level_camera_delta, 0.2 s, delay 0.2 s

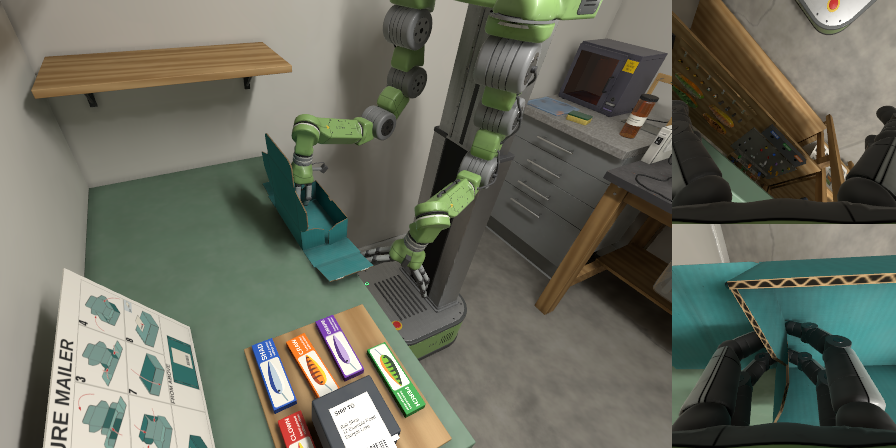R -100 711 970, -13 99 -6, 45 0 -90, 0, tips 18 -6 145, 18 8 145, -18 6 145, -18 -8 146. L 192 778 708, -26 96 7, 91 27 -31, 126, tips 18 100 128, 18 -103 129, -18 -102 129, -18 102 129. Base. Camera 1550, 3 64 77, 100 -4 0

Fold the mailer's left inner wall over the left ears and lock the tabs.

R503509502500500500501t500511495i500482492m500484492r500519491 L474437503490529499500t500497503i500505503m500504503r500496503 B500500500
